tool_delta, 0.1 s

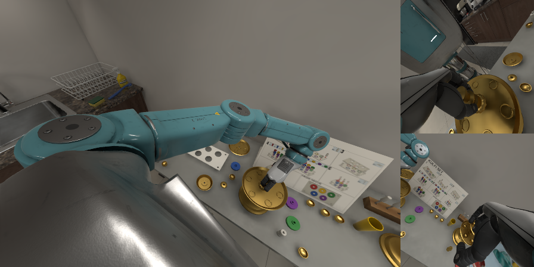R 516 283 -83, 0 100 0, 59 0 81, 34, tips 15 13 110, 15 81 111, 6 43 75. L 264 514 217, 0 100 -2, 73 1 68, 20, tips 15 -27 124, 23 -62 125, 6 -63 125. Base. Head 48 47. Camera 696, 0 73 68, 100 0 0

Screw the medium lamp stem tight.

R500500500500500500499t500500499i500501500m500500500 L501501500498501501485t500494499i500501500m500503499 B500500500
